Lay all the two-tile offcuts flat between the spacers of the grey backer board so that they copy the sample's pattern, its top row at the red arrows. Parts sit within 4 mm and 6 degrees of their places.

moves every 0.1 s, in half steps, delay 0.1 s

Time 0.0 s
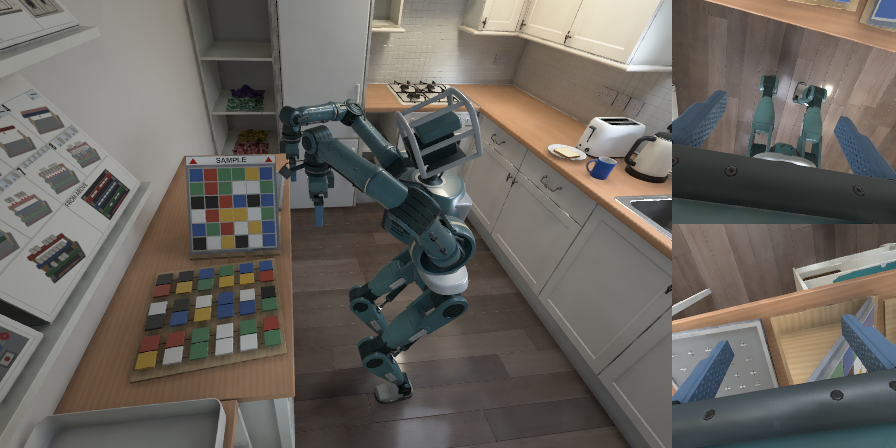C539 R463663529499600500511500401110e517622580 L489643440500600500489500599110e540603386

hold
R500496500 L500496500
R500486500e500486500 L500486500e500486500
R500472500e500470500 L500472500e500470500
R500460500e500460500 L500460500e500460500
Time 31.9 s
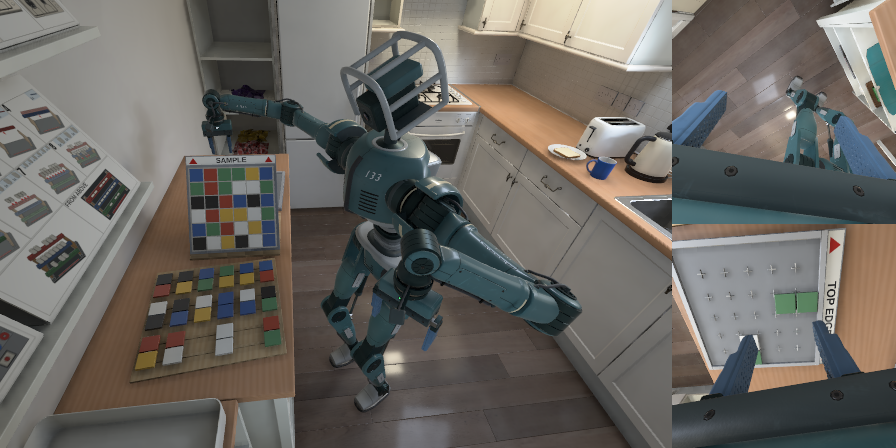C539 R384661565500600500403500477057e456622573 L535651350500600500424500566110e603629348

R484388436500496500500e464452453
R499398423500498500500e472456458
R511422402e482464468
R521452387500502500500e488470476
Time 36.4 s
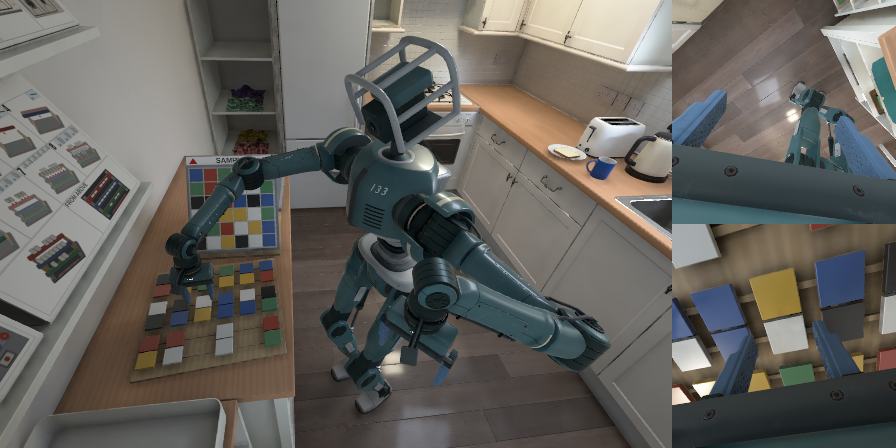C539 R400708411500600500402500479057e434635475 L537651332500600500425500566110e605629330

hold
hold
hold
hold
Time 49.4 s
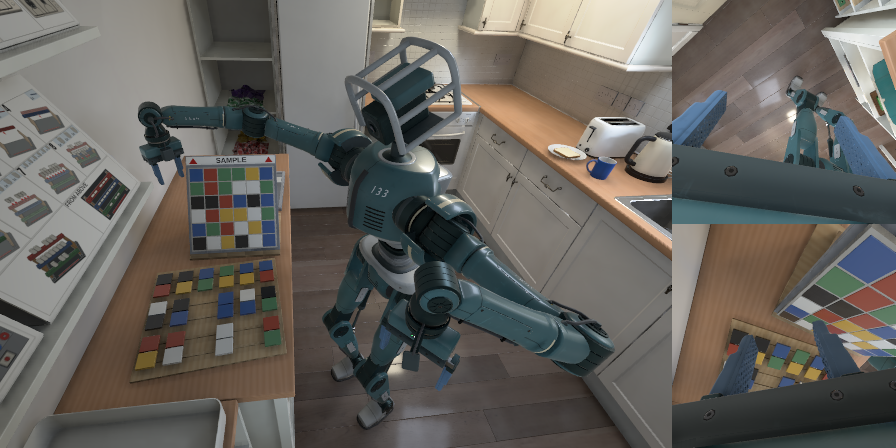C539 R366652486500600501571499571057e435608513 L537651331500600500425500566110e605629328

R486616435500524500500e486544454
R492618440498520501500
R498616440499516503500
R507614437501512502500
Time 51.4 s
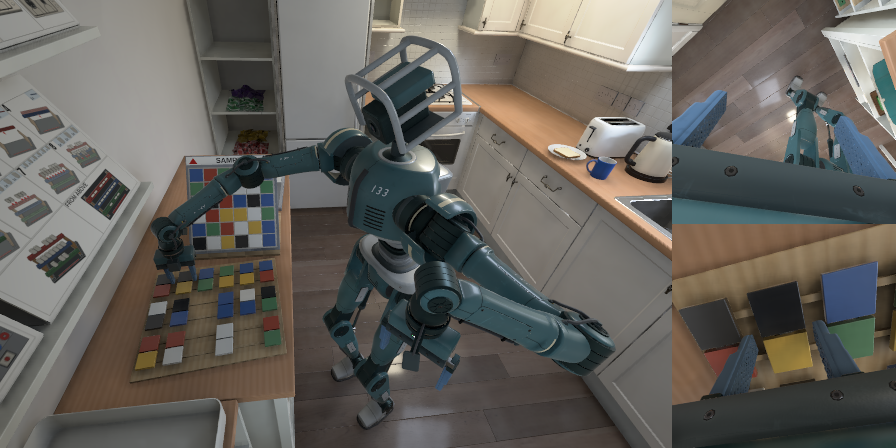C539 R378715436500600500598500521057e433637482 L537651331500600500425500566110e605628329

hold
R500502500
R500502500500502500481
hold
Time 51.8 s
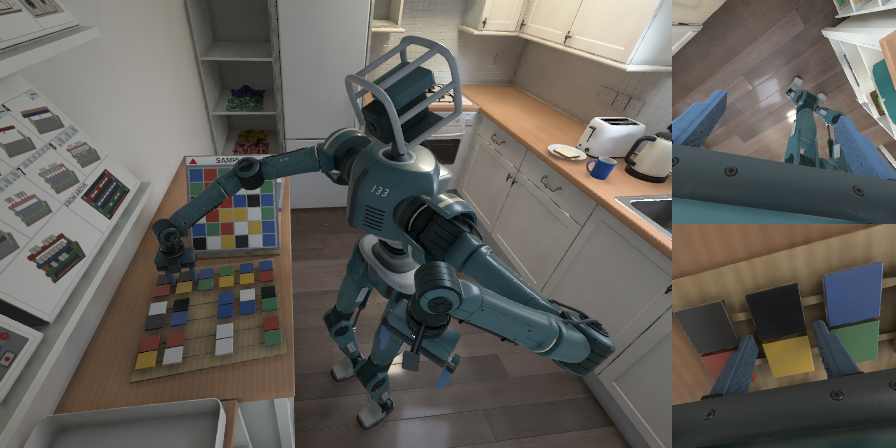C539 R378716436500600500598500521056e433638481 L537651331500600500425500566110e605628329

hold
hold
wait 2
R500486500
R500476500500498500500
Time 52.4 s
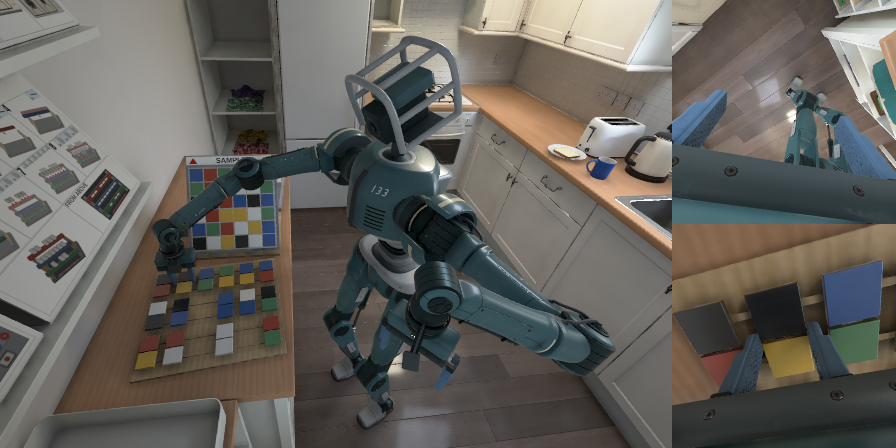C539 R378716436500600500598500521046e433638481 L537651331500600500425500566110e605628329

R501474504500488500500
R502480508499474498500
R504482511499462498490
R504480513500454500500
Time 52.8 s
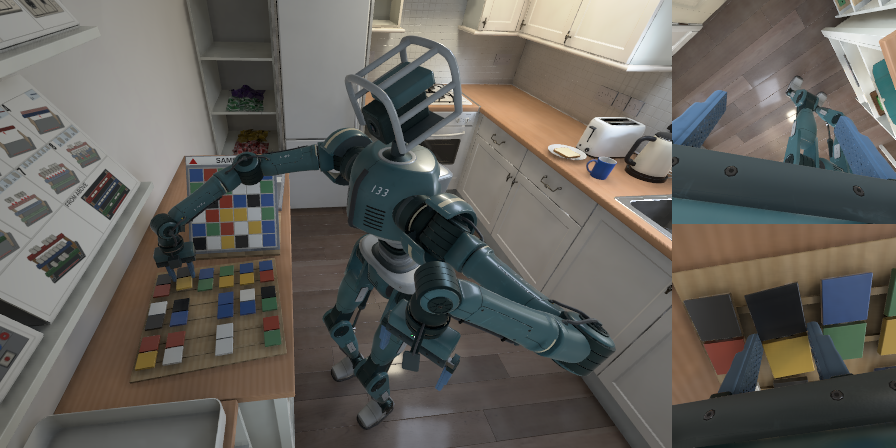C539 R378711437500600500594500533046e432635484 L537651331500600500425500566110e605628329

R501484510498444501500
R498490507498440501500
R494496502500446500500
R491498499500454500500
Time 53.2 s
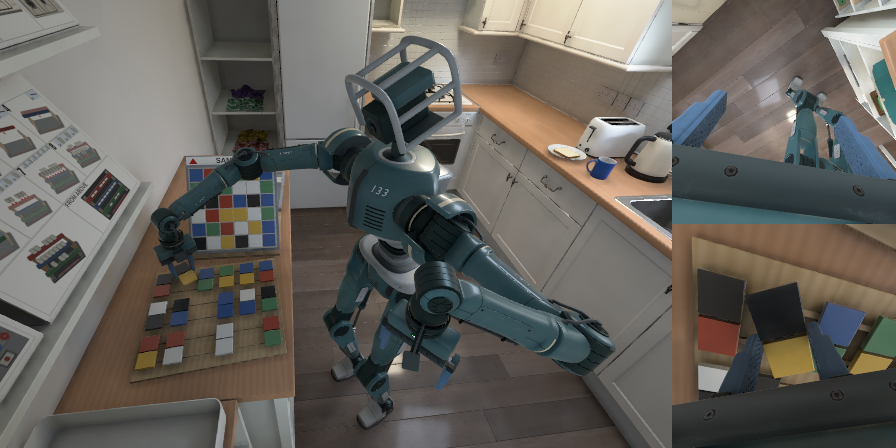C539 R378708439500600500573500568046e432633488 L537651331500600500425500566110e605628329

R492500496500468500500
R495502497500480500500
R497500499500490500500
R498500501
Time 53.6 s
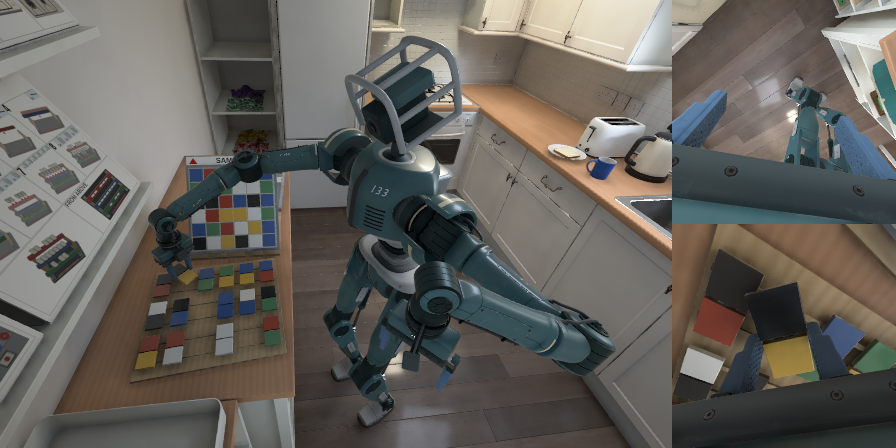C539 R377708438500600500556500583046e432634486 L537651331500600500425500566110e605628329

hold
hold
B500500499
B500505491
B500513478
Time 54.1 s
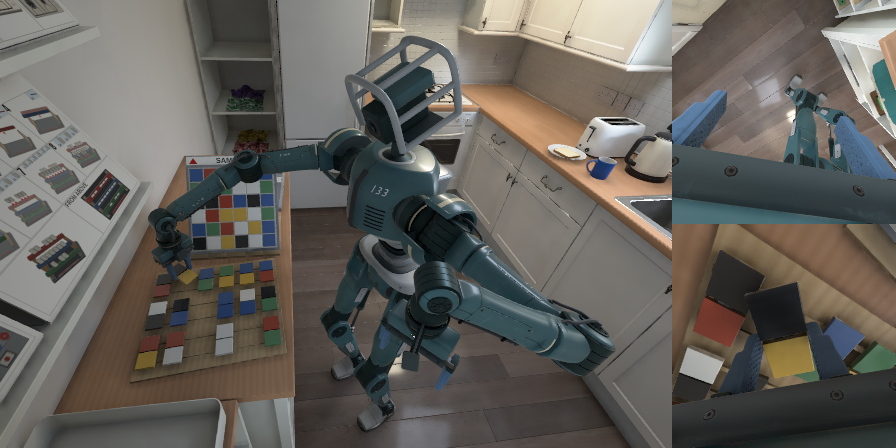C539 R377708439500600500556500583046e432634485 L537651331500600500425500566110e605628329

B500521466
B501524461
B501522465
B500515475
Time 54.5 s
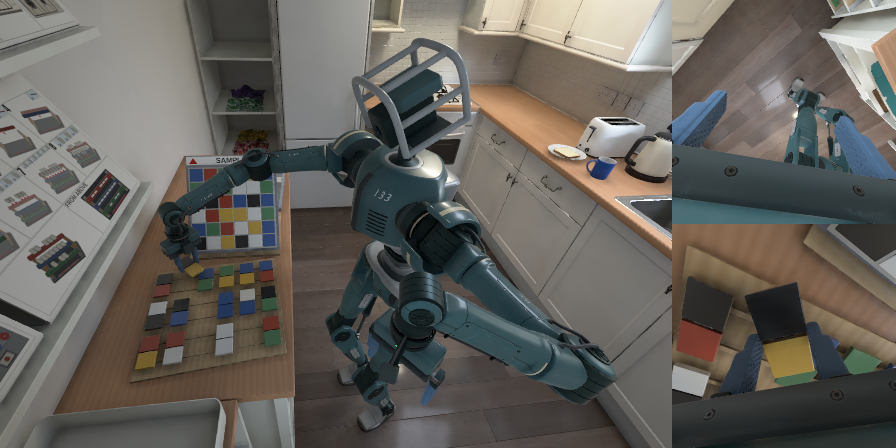C539 R380708448500600500564500577046e439634489 L529651324500600500432500573110e597628317

hold
hold
hold
R500500500
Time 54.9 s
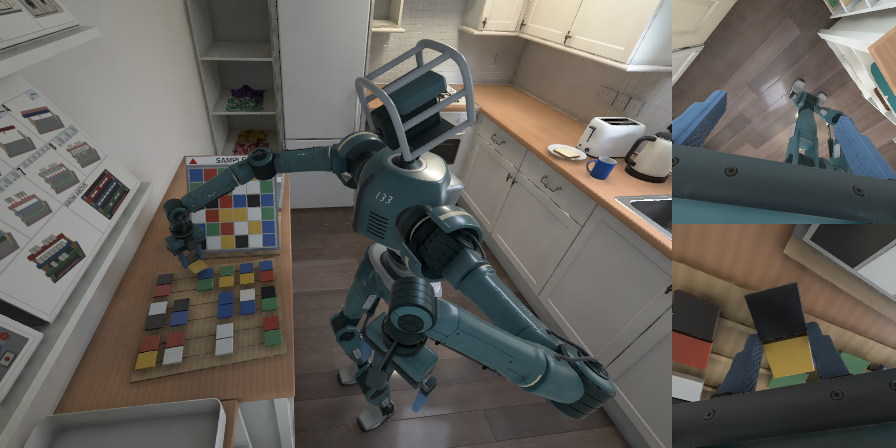C539 R382708451500600500567500575046e443634490 L526651323500600500434500575110e593628312

hold
hold
hold
R495488512500498500500
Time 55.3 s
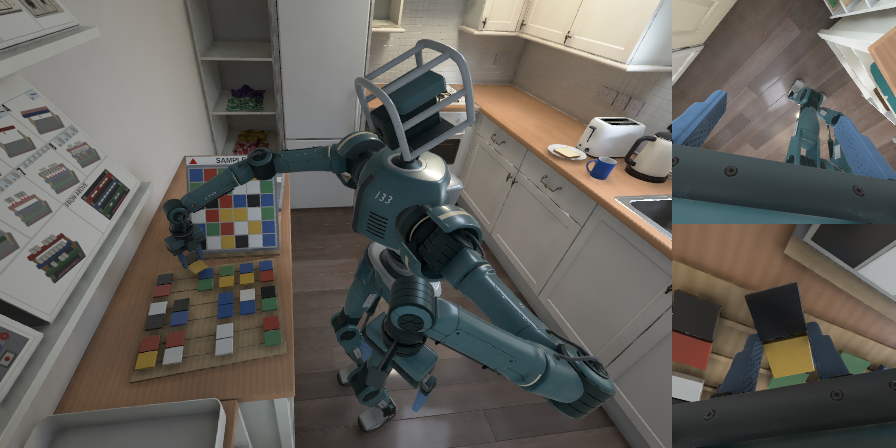C539 R382708451500600500567500575046e443634490 L526651323500600500434500575110e593628312

R489472524500496500500
R482452541500494500500
R479434553500492500500
R479408559500490500500
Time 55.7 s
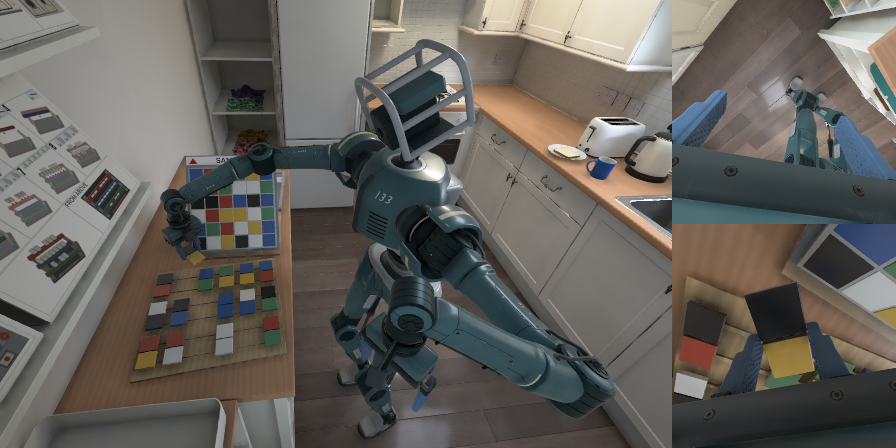C539 R379701457500600500564500577046e442632493 L526651323500600500434500575110e593628312

R483390560500488500500
R489378558500488500500
R497376558500488500500
R503380564500488500500
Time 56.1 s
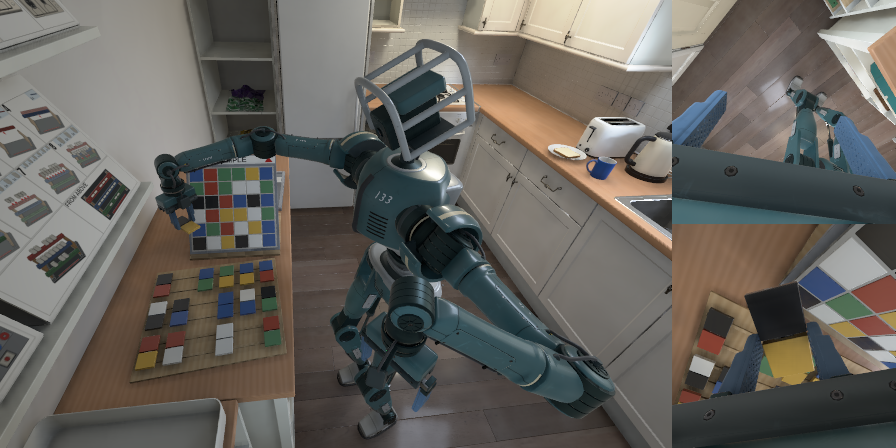C539 R376677470499600500557501582046e443621502 L526651323500600500434500575110e593628312

R508386571499486498500
R508390579501486497500
R510394585502486499500
R518404591500482500500
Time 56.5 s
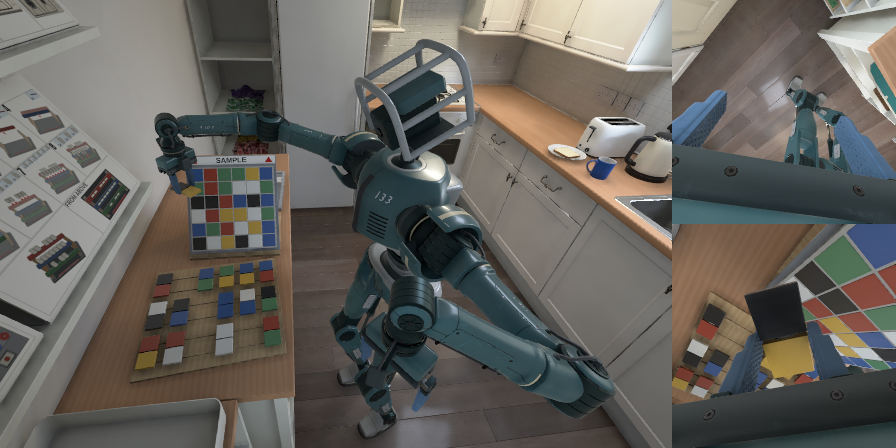C539 R378652486500600500548500588046e447610511 L526651323500600500434500575110e593628312

R528412596500478500500
R545426597500480500500
R559438595500484500500
R554462607500494500500
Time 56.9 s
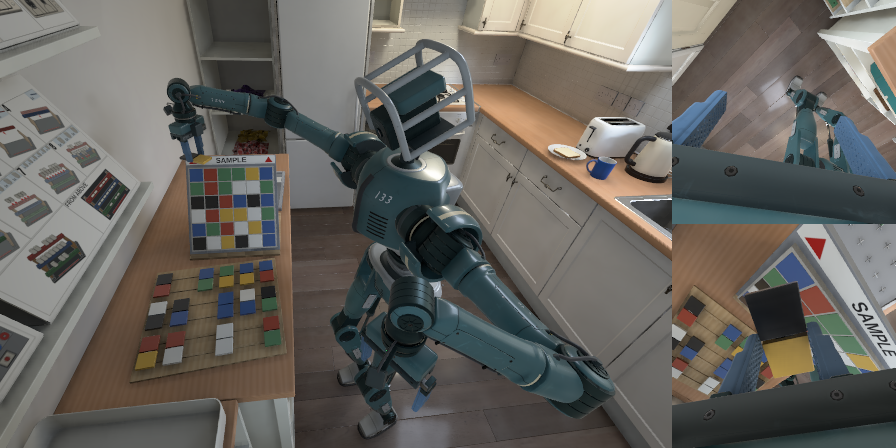C539 R385635507499600500535501594046e453603523 L526651323500600500434500575110e593628312

R541486623501504497500
R529498631501512497500
R527502632500516500500e532504542
R530514629500518500500
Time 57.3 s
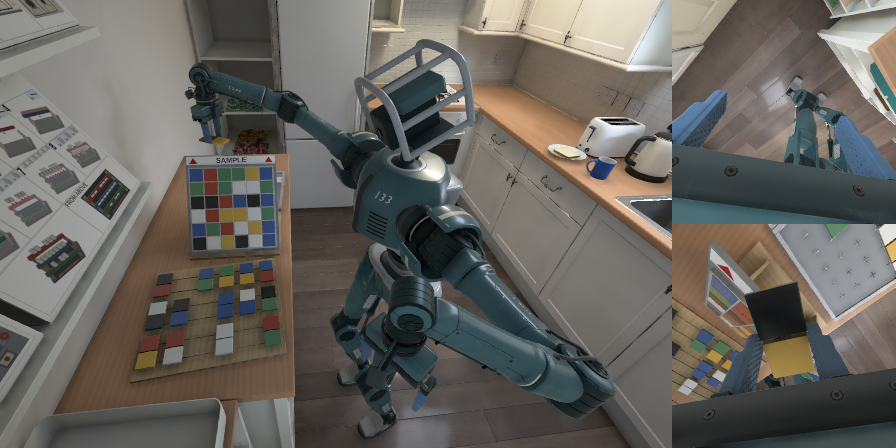C539 R394632533500600499538501592046e462605537 L526651323500600500434500575110e593628312

R533536619502522499500
R529572593502526499500
R530602568503528501500
R543612551503532501500
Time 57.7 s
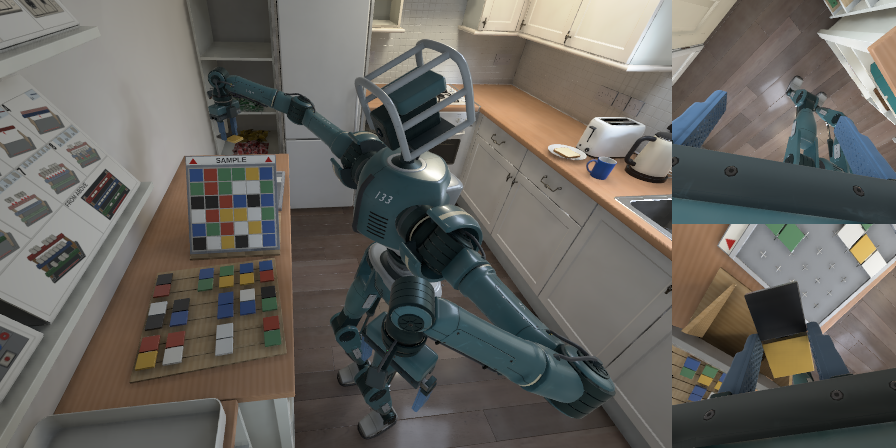C539 R400643556500600500554500584046e470610547 L526651323500600500434500575110e593629312

R559608542500536500500
R570602541500538500500
R574598542500540500500
R572598542501542502500
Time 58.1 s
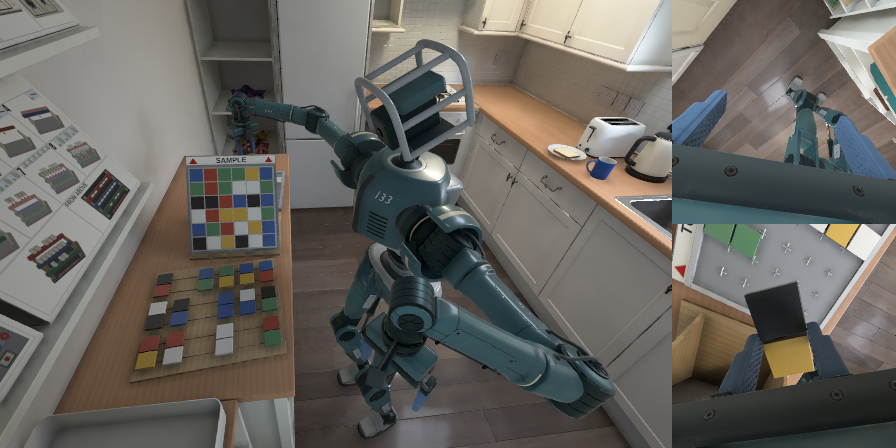C539 R413667566500600500574500567046e484623558 L526651323500600500434500575110e593629312

R568602544501546502500e572548523
R561604546500546500500e559540515
R552604545500546500500e545530509
R540598542500542500500e531518505
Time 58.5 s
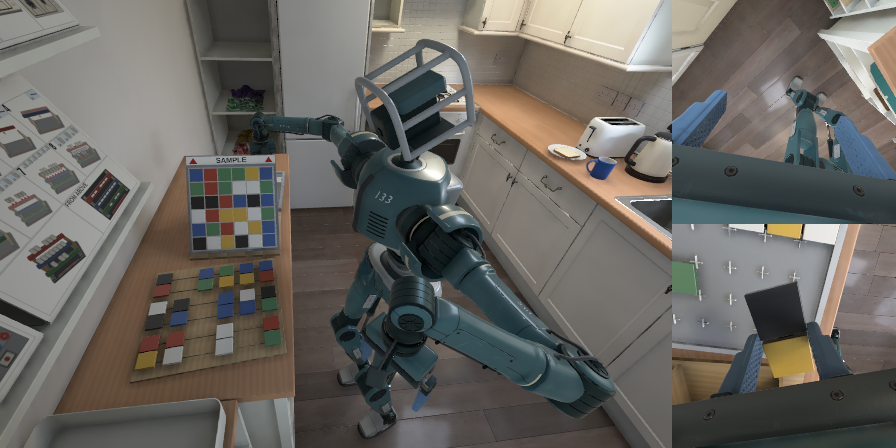C539 R427690575500600500592500538046e500633564 L526651323500600500434500575110e593628312

R530586535500536500500e515510502
R520570529500530500500e502506499
R513554521501524502500e498496501
R509538516503516501500e492490500
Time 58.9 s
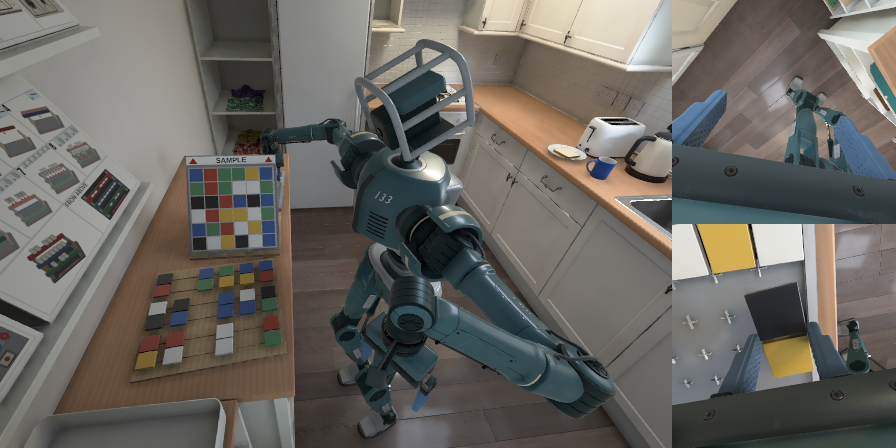C539 R432708582500600499599500513046e504636565 L526651323500600500434500575110e593628312

R506522511502510499500
R501510504
hold
hold
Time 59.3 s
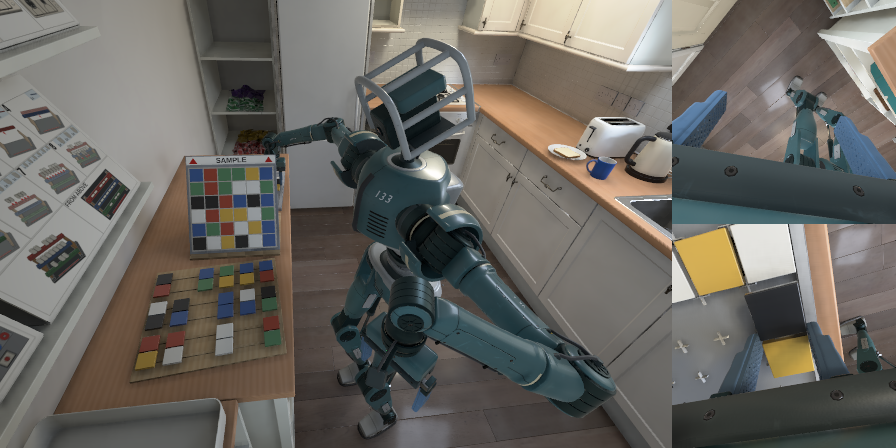C539 R433712584500600500600500506046e502635564 L526651323500600500434500575110e594628312

hold
R501512502
R501524504e485484498
R501522502
R500514500500500500500
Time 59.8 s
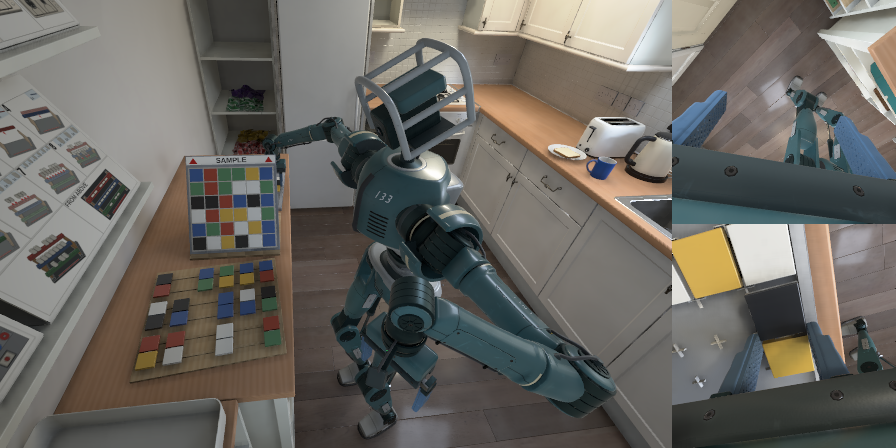C539 R433715584500600500600500506046e501633564 L526651323500600500434500575110e594628312

R500506500
R500504500500500500511e496492499
hold
R500502500500500500500
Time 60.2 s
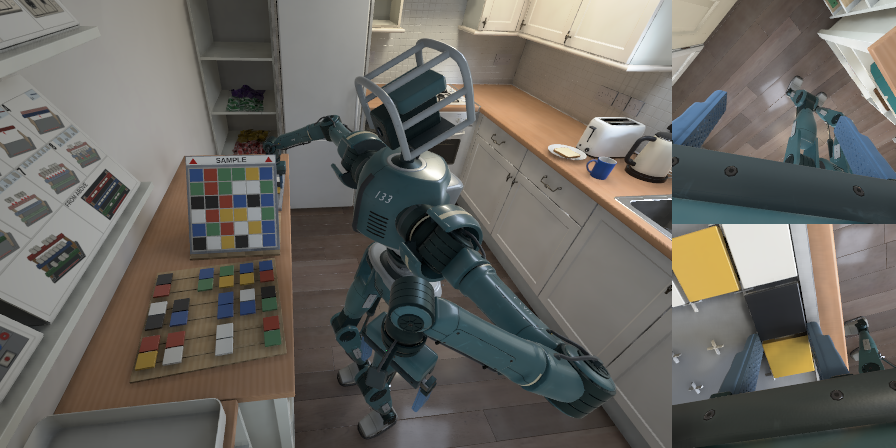C539 R433717584500600500600500506048e499632564 L526651323500600500434500575110e593628312

hold
R500500500
hold
hold
R500486500
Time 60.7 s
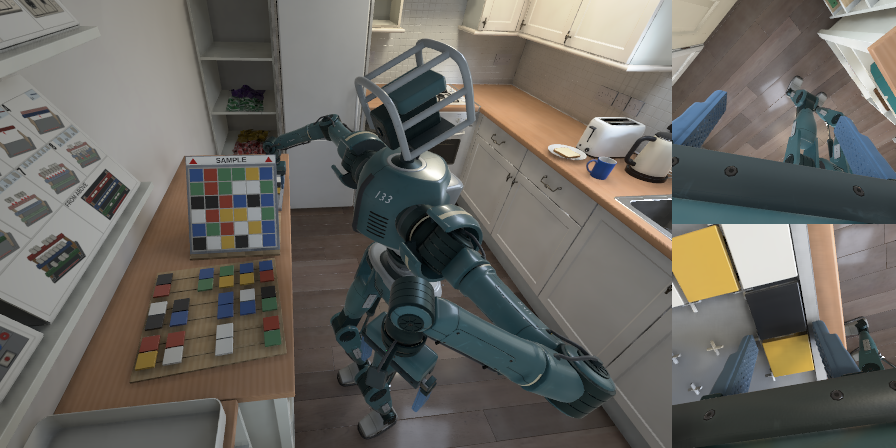C539 R433717584500600500600500506057e499631564 L526651323500600500434500575110e593628312

R497472499e509494503
R492462494500492500500e505492503
R479452488500480500500
R467434481500472500500
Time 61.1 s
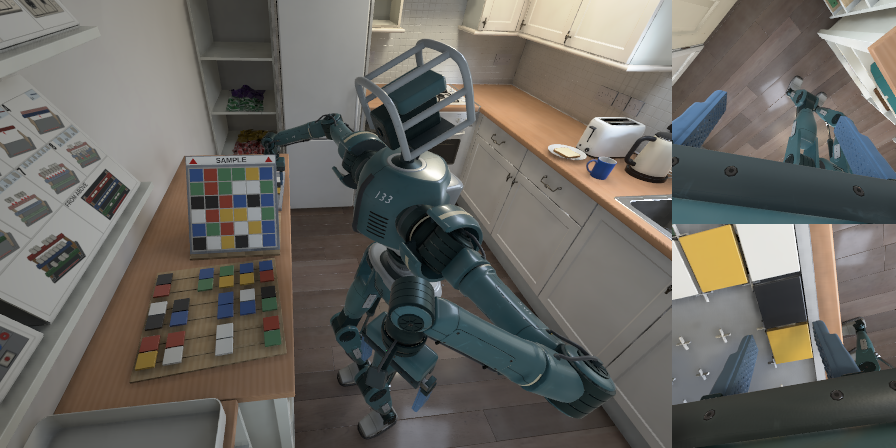C539 R432711583500600500599500510057e500631564 L526651323500600500434500575110e593628312

R459416477499464498500
R451402471499458498500
R444394469500454500500
R439390467500452500500
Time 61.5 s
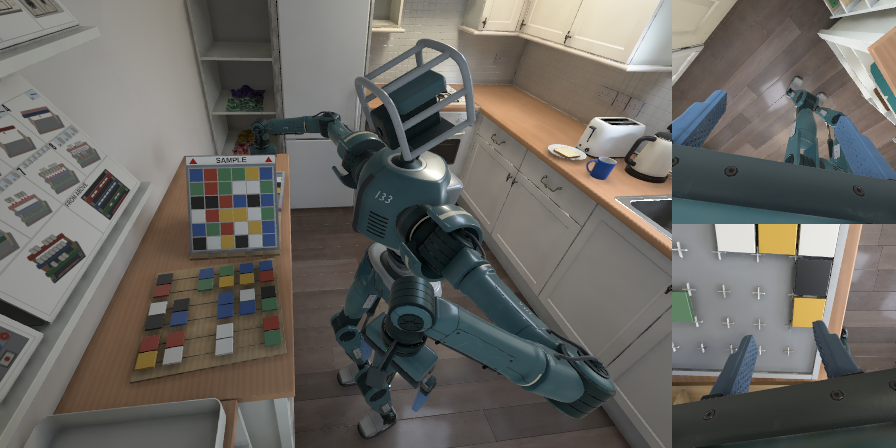C539 R423692578500600500593500538057e497629564 L526651323500600500434500575110e593628312

R437392467499452498500
R437394465499452498500
R436396463499452498500
R438396457500452500500e429458455
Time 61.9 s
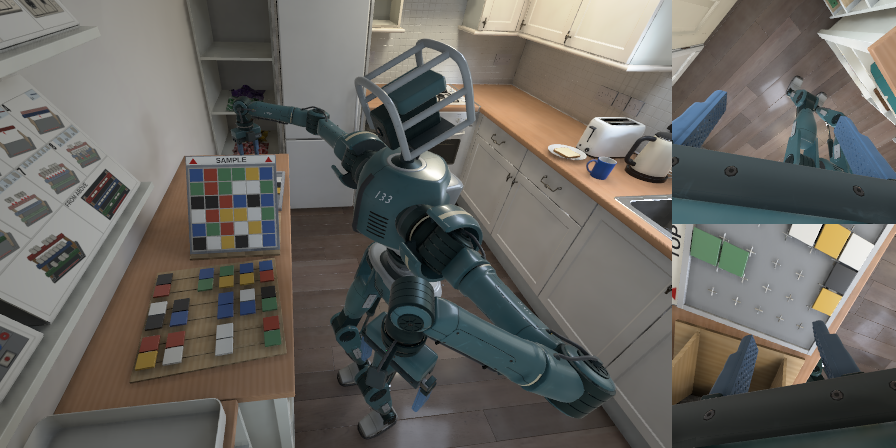C539 R410668571500600500573500568057e485624559 L526651323500600500434500575110e593628312

R441396452500452500500e433446448
R451396444500452500500
R458402432500450500500
R465414417500450500500
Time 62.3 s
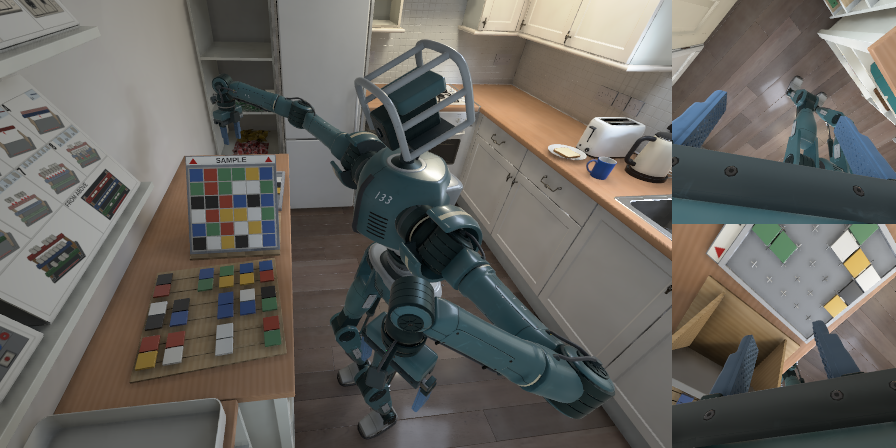C539 R398645560500600500544500590057e470614548 L526651323500600500434500575110e593629312

R473428401499452498500
R479452387499454498500
R481476378500456500500
R483496371500460500500
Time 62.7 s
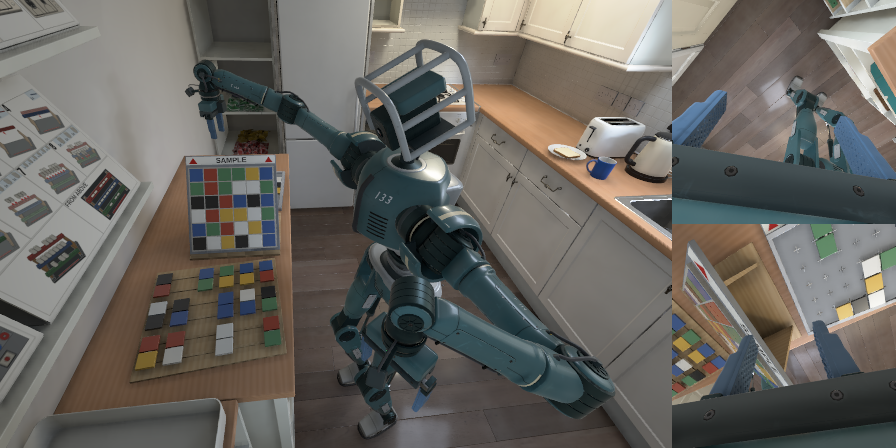C539 R393631538500600500509500600057e462606538 L526651323500600500434500575110e593629312

R482506369498464501500
R480518368498470501500
R474530372498476501500
R465552383499484498500
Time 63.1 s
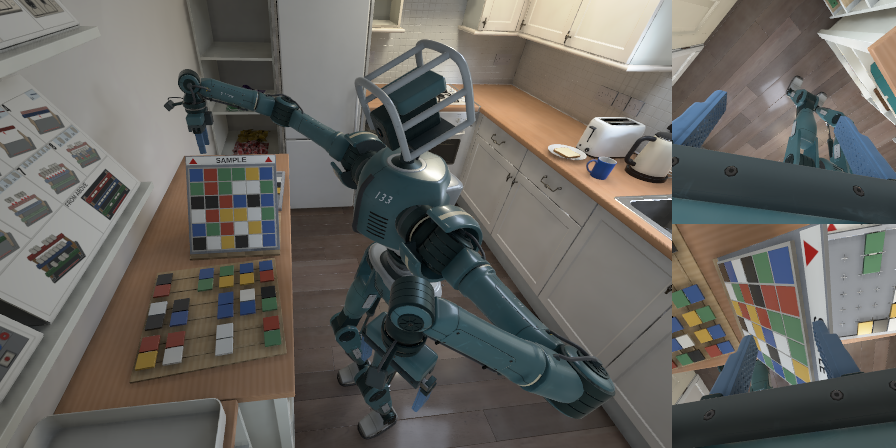C539 R389633510500600501484499599057e457605531 L526651323500600500434500575110e593629312

R459574396
R457592411498502501500
R459604423498510501500
R466612433498518501500
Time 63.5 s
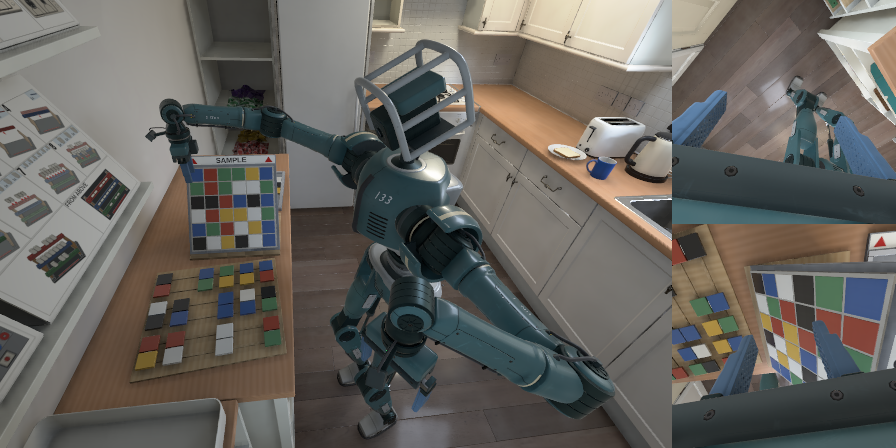C539 R380650488500600500480500598057e449610517 L526651323500600500434500575110e593629312

R473616435501524502500
R483614434501528502500
R494614428501532502500
R502616434501536502500
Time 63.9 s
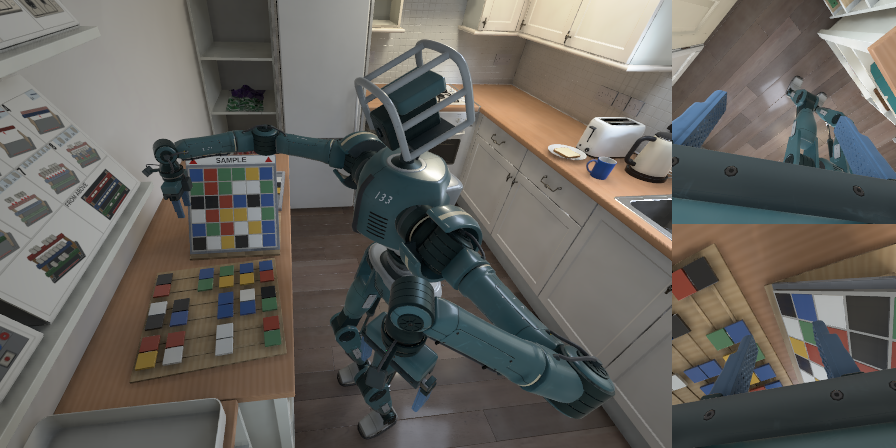C539 R376674473500600500499500600057e444620505 L526651323500600500434500575110e593629312

R511614442501540502500
R532598435500542500500
R556574419498540501500
R574542410499538503500
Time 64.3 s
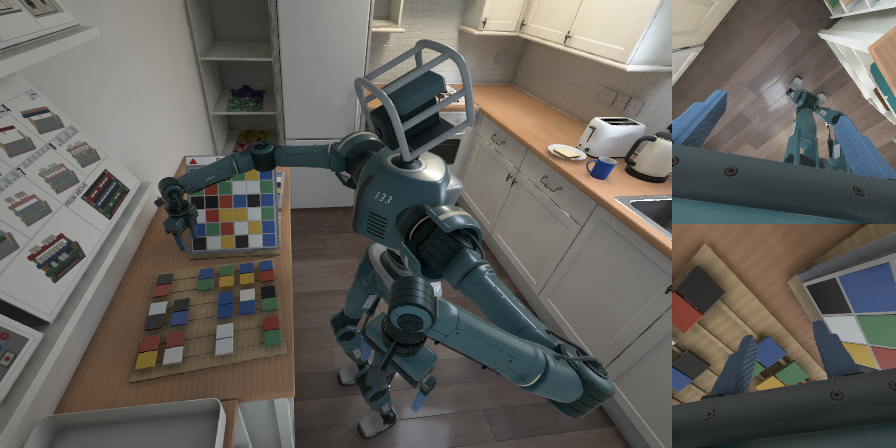C539 R380697458501600500528499596057e443631498 L526651323500600500434500575110e593629312

R584518408501538502500
R582496413500534500500
R573484425499530498500e498482488
R557480442499524498500
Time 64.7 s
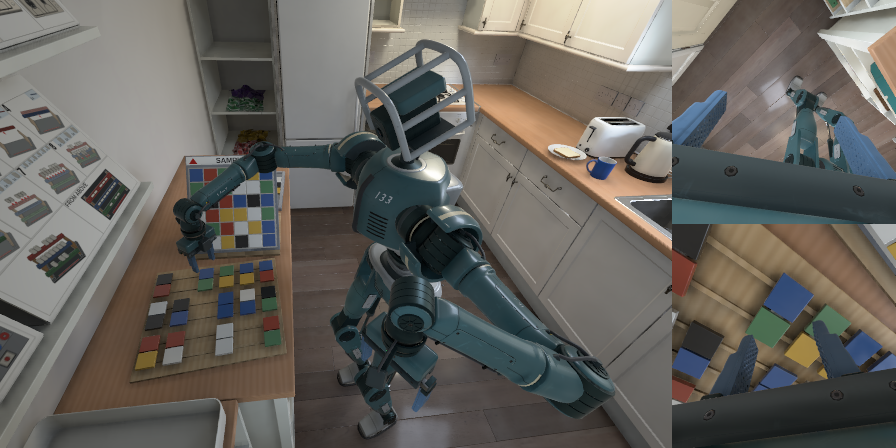C539 R398700439500600500552500586057e443632498 L526651323500600500434500575110e593629312

R545484456500518500500
R530490470500512500500
R519492479500506500500
R510494491499504498500
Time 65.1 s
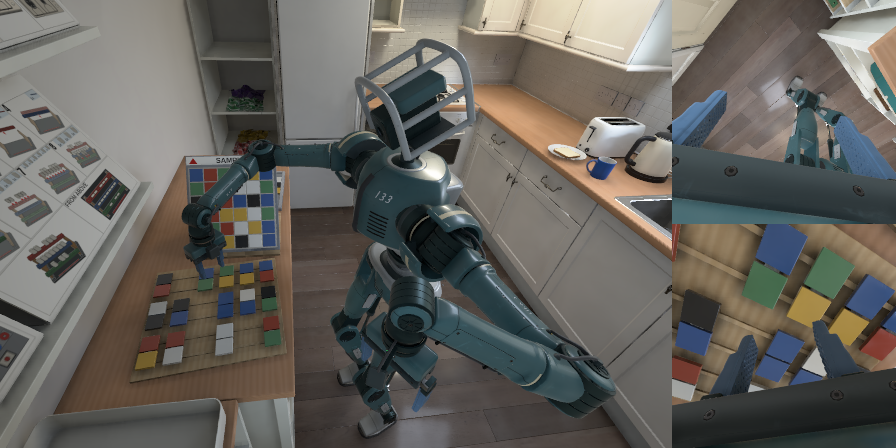C539 R407697431499600500562500579057e442630496 L526651323500600500434500575110e593628312

hold
R498500501500500500500
hold
B500500501
B503504511
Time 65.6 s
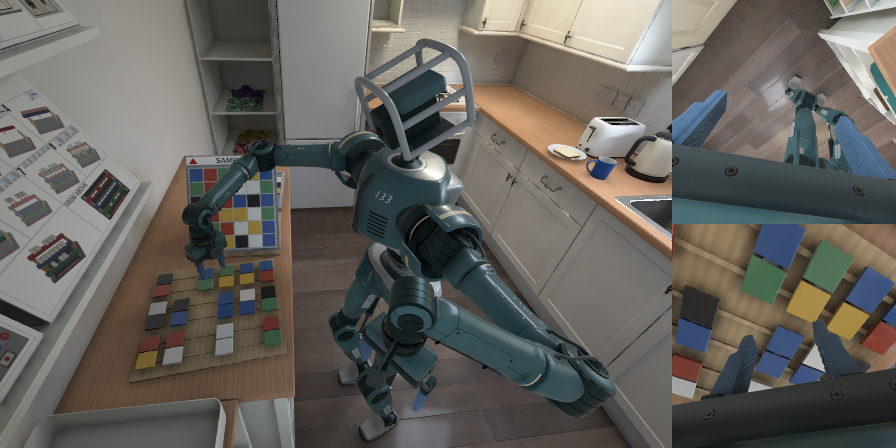C539 R407697430500600500562500578057e442629495 L526651323500600500434500575110e593628312

B508512527
B512520544
B515525556
B516527561
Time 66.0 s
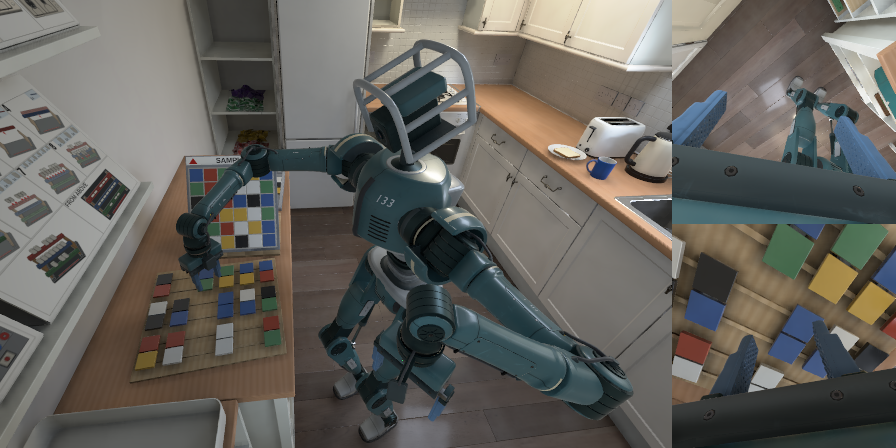C539 R407697415500600500557500582057e438629482 L534651316500600499429500570110e602628310

B515526558
B512521547
B508513531
B503505512
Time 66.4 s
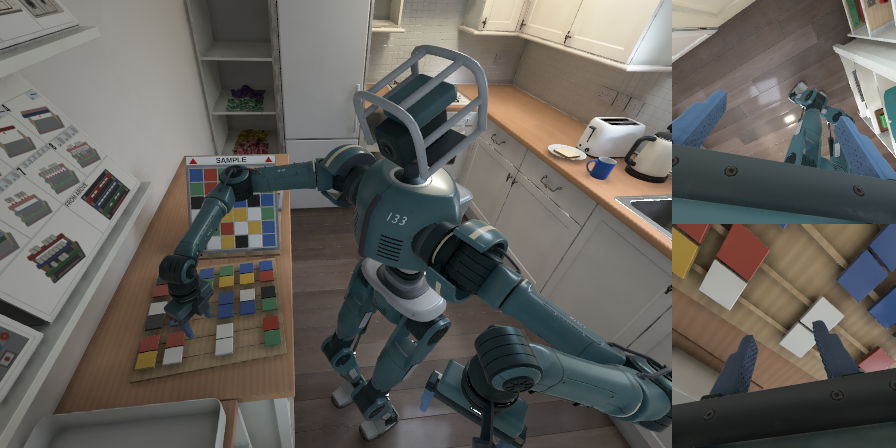C539 R413697377500600501542500591057e431629449 L554651302500600500418500557110e622628308

hold
hold
hold
hold
